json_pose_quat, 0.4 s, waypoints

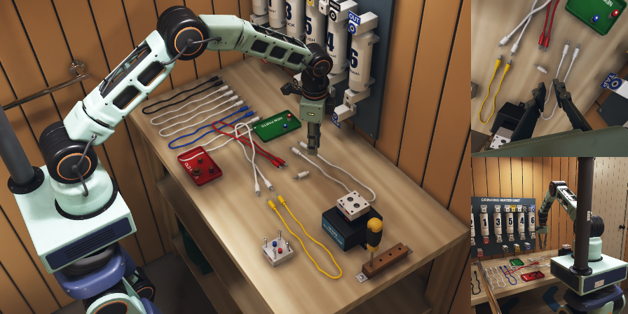R 636 -80 963, 0 0 -100, 74 67 0, 22. Base. Camera -32 -977 2037, 31 64 -70, 86 -50 -9
{"arm": {"position": [0.636, -0.080, 0.963], "rotation": [0.001, -0.404, -0.915, 0.000], "gripper": 0.022}, "base": [0.000, 0.000, 0.000]}

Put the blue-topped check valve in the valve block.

{"arm": {"position": [0.660, 0.049, 0.934], "rotation": [0.001, -0.615, -0.789, -0.002]}}
